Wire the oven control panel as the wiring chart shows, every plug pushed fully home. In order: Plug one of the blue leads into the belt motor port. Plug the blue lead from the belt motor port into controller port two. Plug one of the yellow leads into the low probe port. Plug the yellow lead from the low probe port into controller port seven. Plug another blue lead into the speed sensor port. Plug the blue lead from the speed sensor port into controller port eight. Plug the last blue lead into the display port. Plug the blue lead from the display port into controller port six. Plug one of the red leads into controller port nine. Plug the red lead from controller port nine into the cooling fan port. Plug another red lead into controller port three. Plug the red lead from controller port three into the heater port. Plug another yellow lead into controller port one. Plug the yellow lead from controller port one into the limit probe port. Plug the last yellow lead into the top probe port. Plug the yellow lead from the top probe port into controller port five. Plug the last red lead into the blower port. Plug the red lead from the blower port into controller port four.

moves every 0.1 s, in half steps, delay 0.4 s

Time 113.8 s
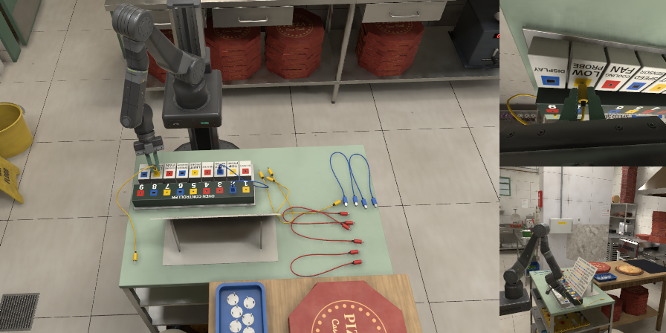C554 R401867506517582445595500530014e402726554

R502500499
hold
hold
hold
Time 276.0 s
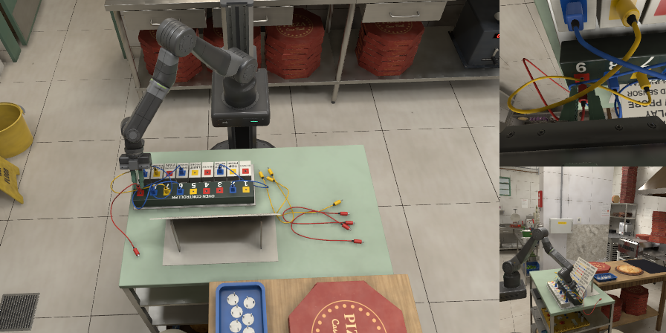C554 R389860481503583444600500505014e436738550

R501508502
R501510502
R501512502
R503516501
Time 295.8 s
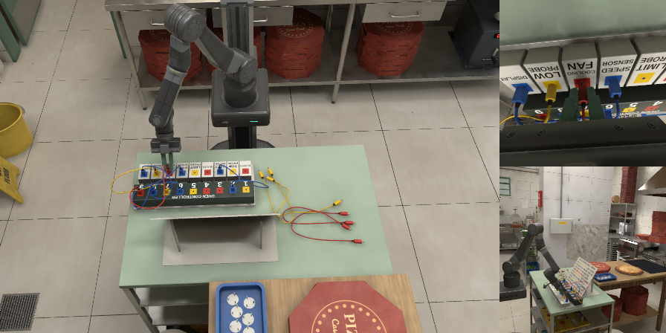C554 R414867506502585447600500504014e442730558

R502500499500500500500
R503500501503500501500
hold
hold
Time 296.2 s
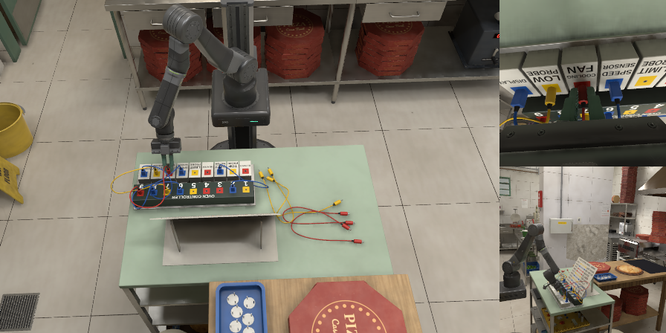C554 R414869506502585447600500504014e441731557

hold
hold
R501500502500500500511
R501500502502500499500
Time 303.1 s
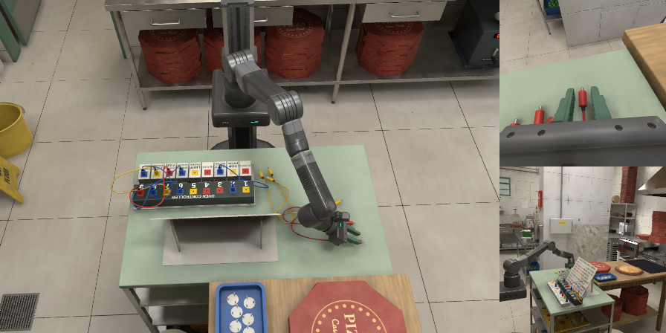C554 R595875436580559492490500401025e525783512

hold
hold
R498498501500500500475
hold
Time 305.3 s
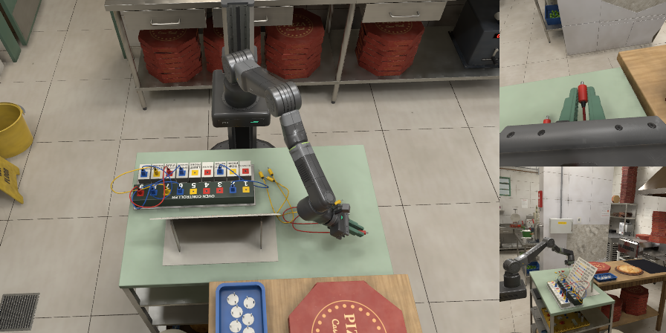C554 R596860435583555489490495401014e523774515

R495426507495500496500
R495426507497502495500
R493424508498502497500
R494424510498502497500
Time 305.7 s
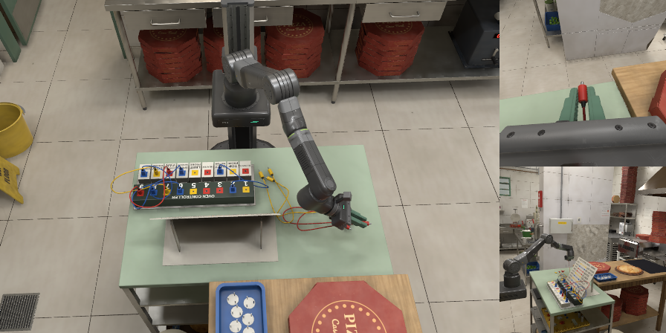C554 R595844436584553487490492401014e521764520

R493424511498500497500
R493426511497500495500
R491426512497502495500
R492426514500502496500
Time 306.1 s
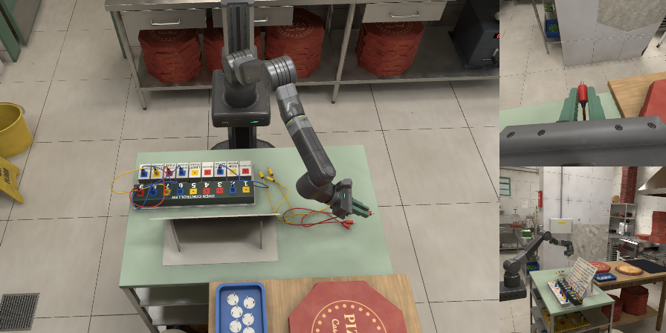C554 R594828438585550485488490401014e519755525

R493426516500502496500
R493426516500502496500
R491426517500502496500
R489426518502500495500
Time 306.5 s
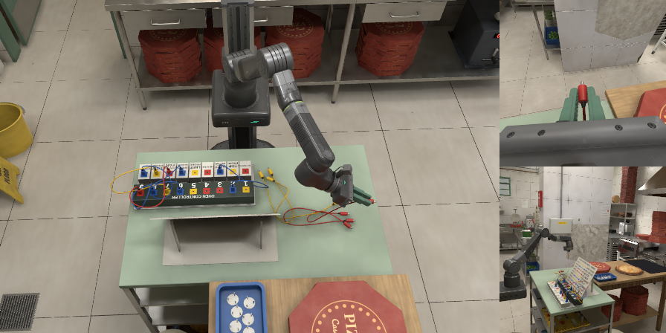C554 R593813440587547483486489402014e516746531

R489428518502500495500
R489428518502502495500
R488426519502502495500
R487426521502502495500
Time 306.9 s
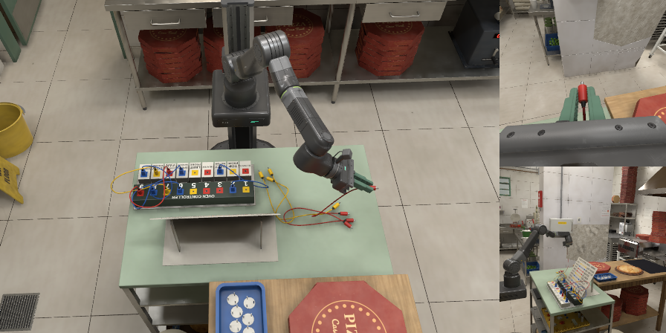C554 R592797443588544482485489402014e513739537

R487428521502502495500
R487430521502502496500
R487430521502502496500
R487428521502502495500
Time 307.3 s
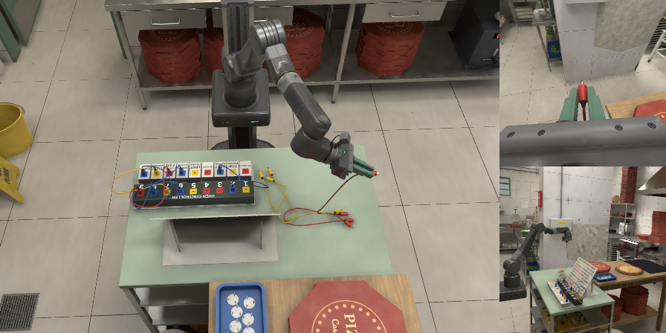C554 R590782446589541481483491402014e510733544

R487430521502502495500
R487432521504502495500
R488436520504502495500
R490440519502502496500
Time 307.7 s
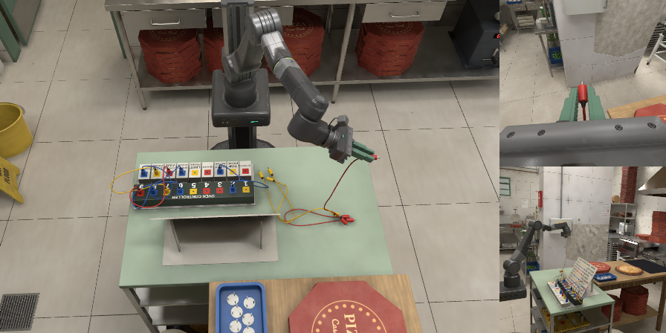C554 R588767451590538480481494402014e507728550

R490448519502500496500
R489454518502500496500
R490462515502502496500
R493466513
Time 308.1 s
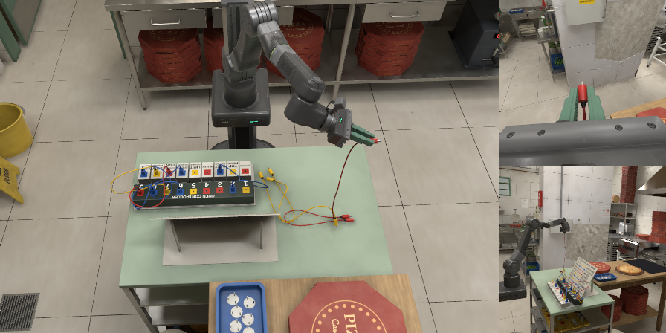C554 R585754455591536480480497402014e504724556

R495472512501500497500
R494478510502500499500
R493486508
R494494510
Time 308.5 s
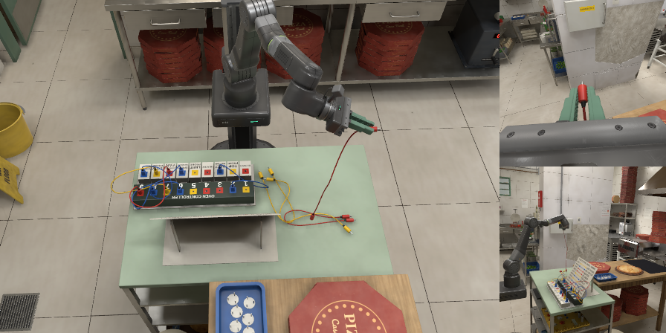C554 R584745458592534480479499402014e502722560

R495498507
hold
hold
hold
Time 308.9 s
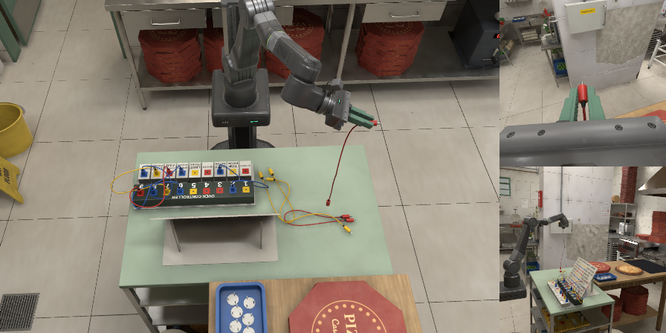C554 R583741459592534480479500402014e501721561

hold
hold
R498498505
hold
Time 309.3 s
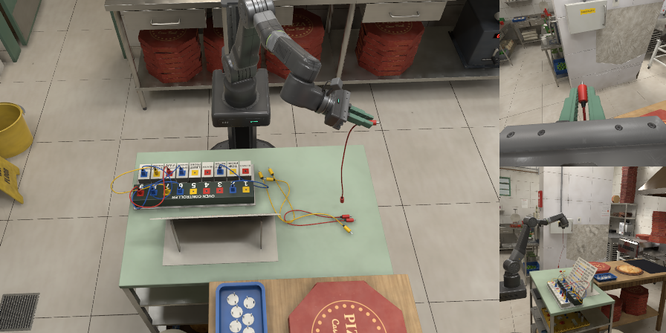C554 R583741459592534480479500402014e501721562

hold
hold
hold
hold
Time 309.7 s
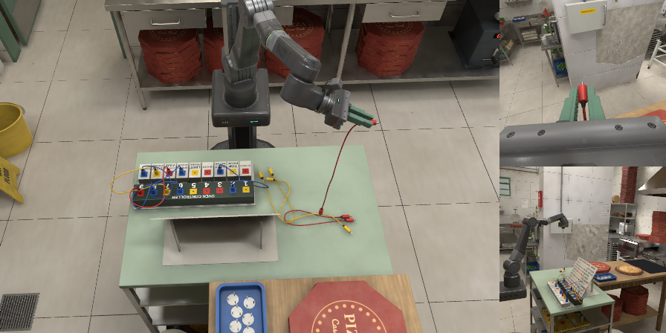C554 R583741460592534480479500402014e501720562

hold
hold
hold
hold
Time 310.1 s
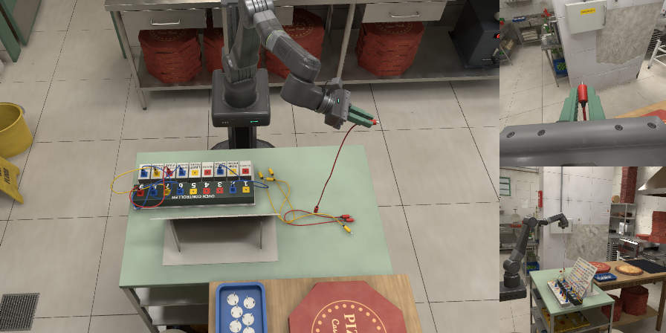C554 R583741460592534480479500402014e501720562

hold
hold
hold
hold
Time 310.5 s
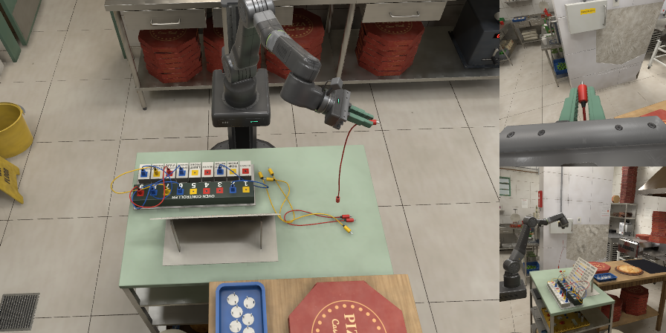C554 R583741460592534480479500402014e501720562

hold
hold
hold
hold
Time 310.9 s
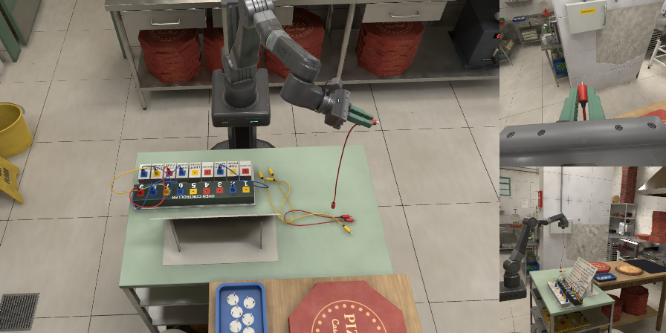C554 R583741460592534480479500402014e501720562

hold
hold
hold
hold
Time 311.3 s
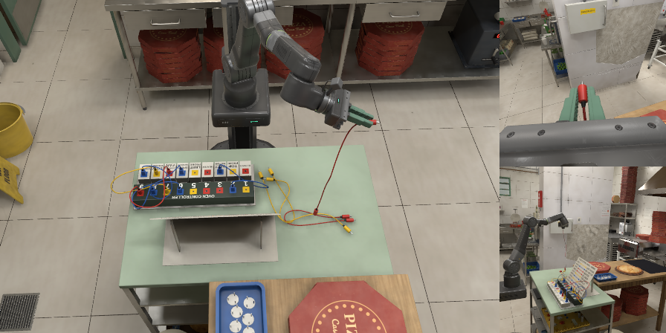C554 R583741460592534480479500402014e501720562

hold
hold
hold
hold
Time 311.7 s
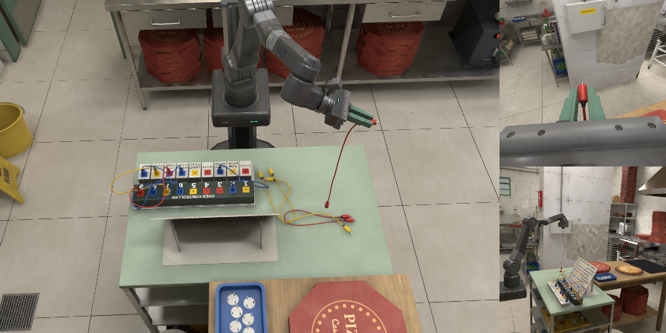C554 R583741460592534480479500402014e501720562

hold
hold
hold
hold
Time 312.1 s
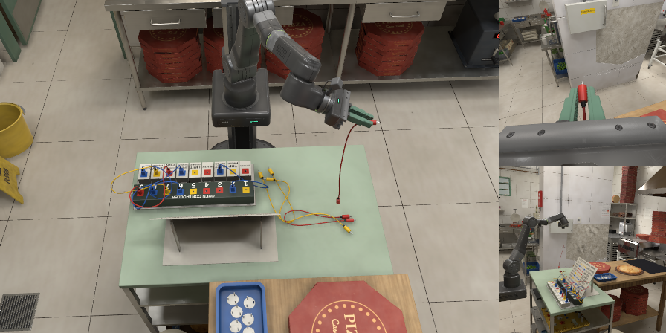C554 R583741460592534480479500402014e501720562

hold
hold
hold
hold
